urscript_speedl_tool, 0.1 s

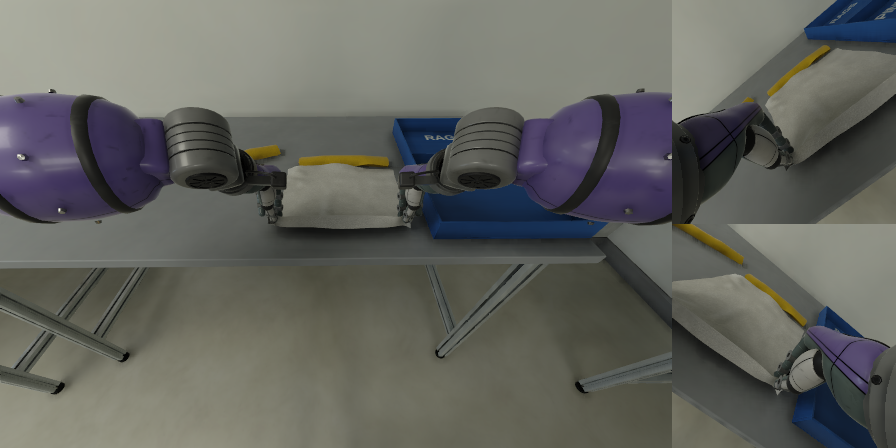R 139 330 350, 0 100 1, -10 -1 99, 0, tips 15 38 126, 22 51 126, 4 49 126, -12 47 122. L -122 329 349, 1 100 1, -10 1 -99, 0, tips 15 -39 125, 22 -52 126, 4 -50 126, -12 -47 122. Base. Head 0 46. Camera 1240, 0 72 70, 100 0 0

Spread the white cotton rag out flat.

speedl(in_tool([0.016, -0.104, 0.017, 0.08, 0.06, 0.00]), a=5) # right
rq_move(255) # right
set_thumb([0.000, 0.000, 0.000]) # right
set_index([0.000, 0.000, 0.000]) # right
set_middle([0.000, 0.000, 0.000]) # right
set_ring([0.000, 0.000, 0.000]) # right
speedl(in_tool([0.015, 0.106, 0.020, -0.08, 0.02, 0.07]), a=5) # left
rq_move(255) # left
set_thumb([0.000, 0.000, 0.000]) # left
set_index([0.000, 0.000, 0.000]) # left
set_middle([0.000, 0.000, 0.000]) # left
set_ring([0.000, 0.000, 0.000]) # left
set_base([0.000, 0.000, 0.00])
set_head([0.00, 0.00])
